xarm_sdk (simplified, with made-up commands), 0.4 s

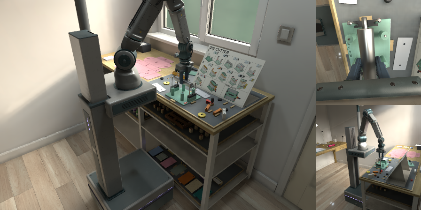R 400 -102 130, 0 0 -100, 100 1 0, 31. Base. Camera -501 -1021 738, 51 68 -52, 79 -61 -2
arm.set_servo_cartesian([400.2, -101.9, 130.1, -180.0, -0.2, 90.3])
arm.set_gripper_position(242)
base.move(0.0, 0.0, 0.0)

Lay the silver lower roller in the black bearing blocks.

arm.set_servo_cartesian([401.0, -100.5, 100.5, -180.0, 0.0, 90.4])
arm.set_gripper_position(2)
